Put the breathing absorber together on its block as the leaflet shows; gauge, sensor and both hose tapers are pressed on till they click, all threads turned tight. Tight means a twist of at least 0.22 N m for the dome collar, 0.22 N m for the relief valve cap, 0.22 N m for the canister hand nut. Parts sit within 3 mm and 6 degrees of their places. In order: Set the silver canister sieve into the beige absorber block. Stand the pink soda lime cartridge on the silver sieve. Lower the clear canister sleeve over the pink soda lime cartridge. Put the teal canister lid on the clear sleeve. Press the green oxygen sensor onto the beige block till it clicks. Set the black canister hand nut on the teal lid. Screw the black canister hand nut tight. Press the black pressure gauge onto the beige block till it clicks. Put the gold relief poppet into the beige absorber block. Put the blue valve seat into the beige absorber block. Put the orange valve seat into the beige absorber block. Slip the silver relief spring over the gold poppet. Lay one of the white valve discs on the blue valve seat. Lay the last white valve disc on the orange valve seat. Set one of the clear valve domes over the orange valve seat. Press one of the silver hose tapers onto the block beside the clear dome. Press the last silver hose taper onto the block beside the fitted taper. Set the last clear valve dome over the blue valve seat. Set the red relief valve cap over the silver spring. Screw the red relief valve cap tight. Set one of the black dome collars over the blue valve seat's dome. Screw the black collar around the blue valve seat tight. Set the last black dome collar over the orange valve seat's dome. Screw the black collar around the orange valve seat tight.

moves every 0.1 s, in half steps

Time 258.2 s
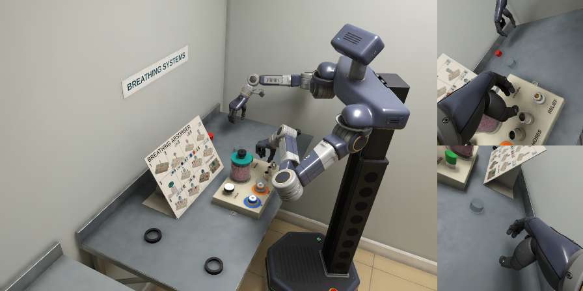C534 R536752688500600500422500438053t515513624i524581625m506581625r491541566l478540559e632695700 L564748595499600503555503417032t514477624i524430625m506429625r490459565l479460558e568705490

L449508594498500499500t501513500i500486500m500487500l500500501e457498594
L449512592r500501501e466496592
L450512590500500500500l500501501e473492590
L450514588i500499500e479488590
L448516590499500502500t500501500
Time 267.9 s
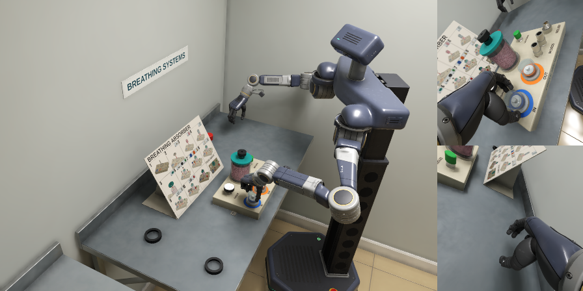C534 R536752688500600500422500438053t515513624i524581625m506581625r491541566l478540559e632695700 L546756536500600500540500408053t514487624i523420625m506419626r490460563l478460556e606694455

Lr500500502l500500502
Lr500500502
hold
Lr500500501l500500501
R499500498500502500500 L502498501r500500501
R485502494500506500500 L502484501
R466508489500510500500 L499470496l501501501
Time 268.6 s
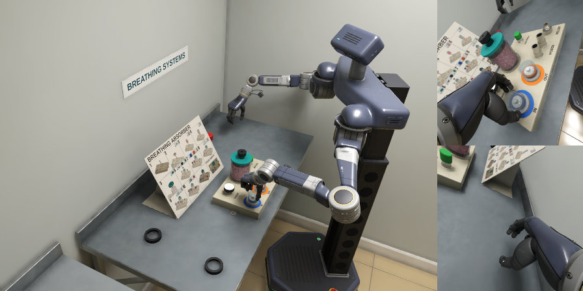C534 R534752688500600500420500440053t515513624i524581625m506581625r491541566l478540559e631695700 L546754536500600500540500408053t515488624i523420625m506419626r490460566l478460559e606694455

R439514482500518500500 L480464482500488500500
R415520476500526500500e429498494 L459466467500472500500e500476494
R398524471500532500500e412494490 L433480448500454500500e497478495
R390526469502534501500e404496481 L412496432500440500500e492486500
R396530469501532502500e406500473 L406506426500434500500e484494504
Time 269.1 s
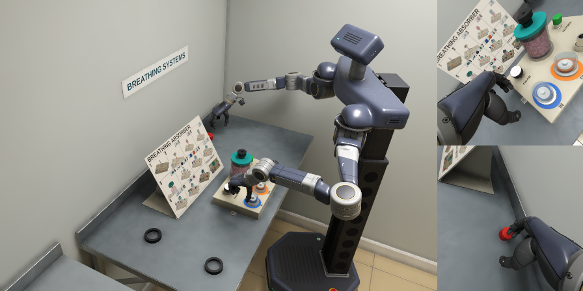C534 R509759681501600500407501463053t515513624i524581625m506581625r491541566l478540559e611695698 L529749523501600500572499430053t515488624i523420625m506419626r490460566l479461560e605689454

R412530473501528502500e417500468 L406508426499434502500e476498506
R440528483499522502500e441504472 L405508428499434502500e466502510
R467524491499514502500 L407508428499436502500e461506517
R488514497 L416508435499440502500e458508520
L428506444499448502500e457508522
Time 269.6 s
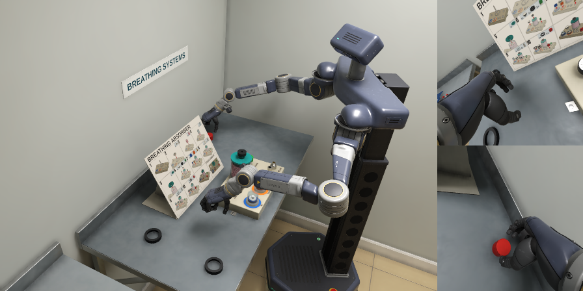C534 R497765677500600500403500476053t515513624i524581625m506581625r491541566l478540559e597696692 L504751504501600501598500481053t515488624i523420625m506419626r490460566l479461560e597689457

R502498501502502501500 L447504459498462501500e462502519
L468504473498476501500
L485502486499488502500
L497500497500496500500
hold
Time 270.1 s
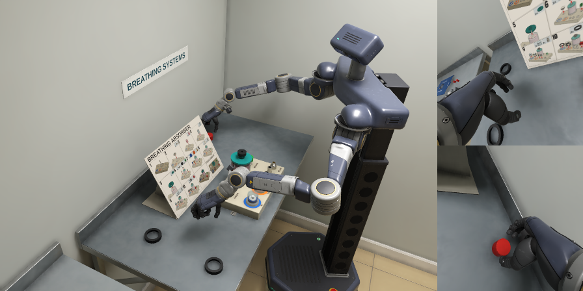C534 R497765677500600500403500477053t515513624i524581625m506581625r491541566l478540559e597696692 L497752499500600500600500497053t515488624i523420625m506419626r490460566l479461560e592690460

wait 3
R502500501
hold
hold
R502498501
hold
hold
R502512499
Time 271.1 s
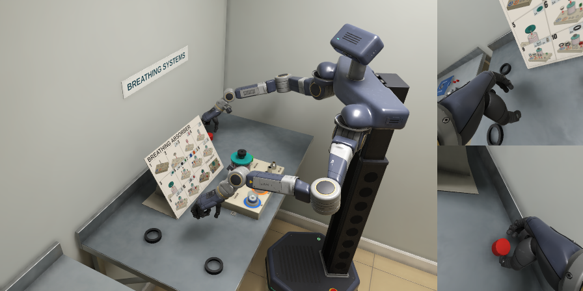C534 R497765678500600500403500477053t515513624i524581625m506581625r491541566l478540559e597696692 L497752499500600500600500497053t515488624i523420625m506419626r490460566l479461560e592690460

R505524497t500504500i499496500m500496500
R505530497t500505500i499495500m500495500
R502526499t500505500i500495500m500495500
R502514499t500504500i500495500m500495500
R502504499t500504500i500495500m500495500
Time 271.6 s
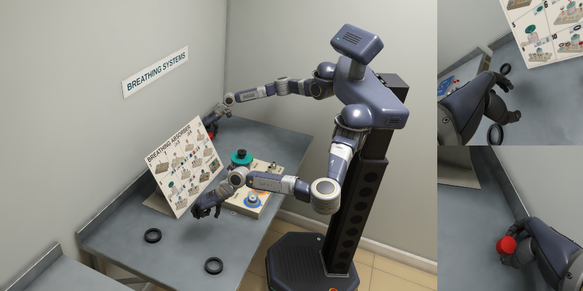C534 R497772677500600500403500477042t515518624i524575625m506575625r491541566l478540559e597700690 L497752499500600500600500497053t515488624i523420625m506419626r490460566l479461560e592690460

Rt500504500i500495500m500495500
Rt500500499i500499500m500499500
Rt500508499i500498499m500498499
Rt501515497i499495499m500495498r499500497l501500498
Rt502520496i499492498m500492497
Rr500500497l501501497
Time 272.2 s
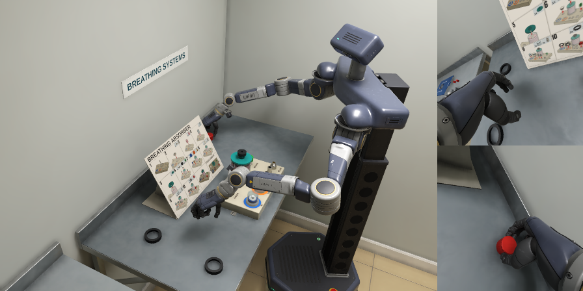C534 R497772677500600500403500477037t515520624i524573625m507573625r490540564l479540558e597700690 L497752499500600500600500497053t515488624i523420625m506419626r490460566l479461560e592690460

R502496499i499490498m499490497r500500497
R505486497t501518496l500500498
R508474494500498500500r500500497l500500498
R524468479500492500500l500500498
R541466463500486500500m500491498r500501497l500501498e528482520
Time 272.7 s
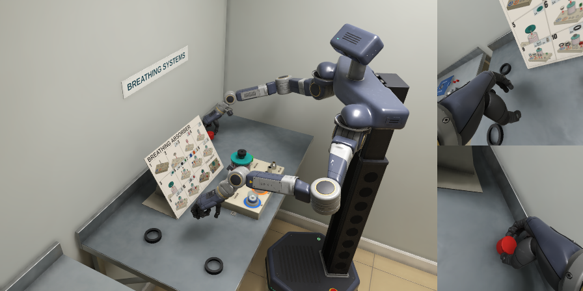C534 R499768675500600500403500474037t515520624i524572625m506573625r490540560l479540554e599698692 L497752499500600500600500497053t515488624i523420625m506419626r490460566l479461560e592690460

R555468448500482500500e536482522
R563470440498480499500r500501498l500501498e540486521
R568472437498478499500e541488519
R568474437500478500500r500501498l500501498e535488515
R560478443500482500500e528490511
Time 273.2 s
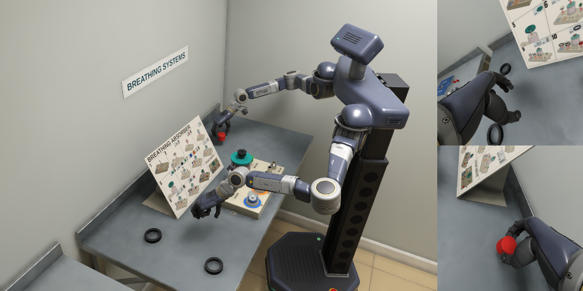C534 R515760660500600501410500457037t515520624i524572625m506573625r490542557l478542552e610694698 L497752499500600500600500497053t515488624i523420625m506419626r490460566l479461560e592690460

R549482453498486499500e521492507
R536486466499488498500
R525490475501492498500
R514496487500496500500
hold
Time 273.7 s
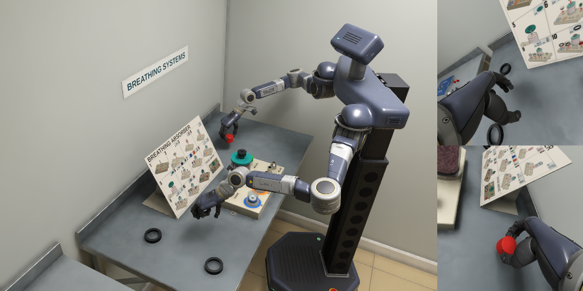C534 R524757651500600501414500449037t515520624i524572625m506573625r490542556l478542551e614692700 L497752499500600500600500497053t515488624i523420625m506419626r490460566l479461560e592689460

R502498501498500499500
R502498501
hold
B500501499
B499507493
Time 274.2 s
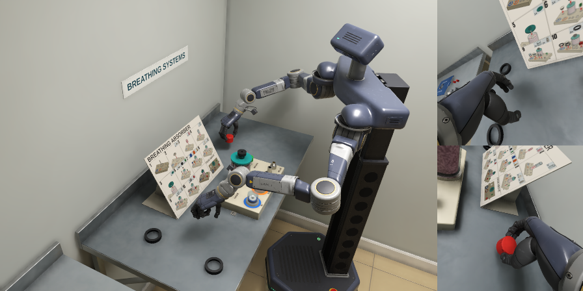C534 R524757651500600500414500449037t515520624i524572625m506573625r490542556l478542551e615692699 L497752500500600500600500497053t515488624i523420625m506419626r490460566l479461560e592689460

B497517483
B495530470
B494542459
B493552450
B492558444
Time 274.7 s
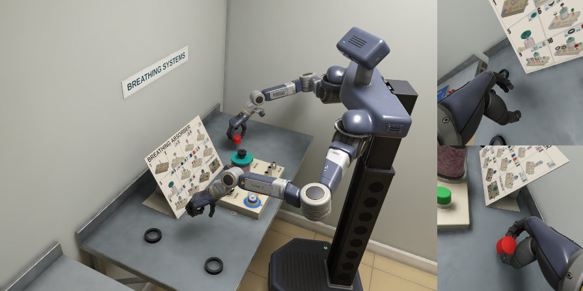C534 R536757648500600500408500460037t515520624i524572625m506573625r490542556l478542551e632692685 L491752501500600500599500485053t515488624i523420625m506419626r490460566l479461560e580690449

B492562440
B492562439
B492560441
B493555445
B494549452
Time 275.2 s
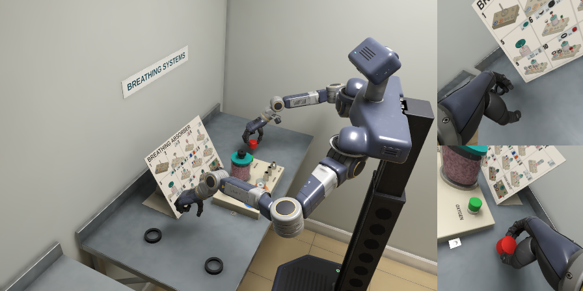C534 R556757638500600500402500481037t515520624i524572625m506573625r490542556l478542551e658692653 L480752504500600500593500463053t515488624i523420625m506419626r490460566l479461560e555690435

B494539461
B495528472
B497515484
hold
hold
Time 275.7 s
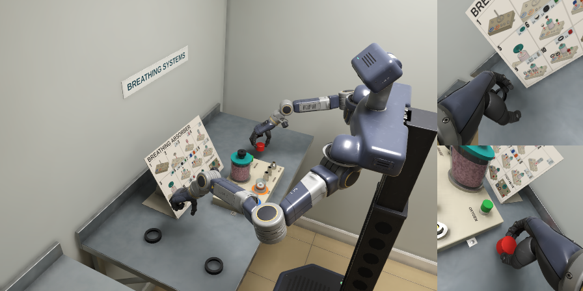C534 R564757632500600500400500490037t515520624i524572625m506573625r490542556l478542551e667692638 L475752506501600500589500455053t515488624i523420625m506419626r490460566l479461560e544689431

hold
hold
L502500494
hold
hold
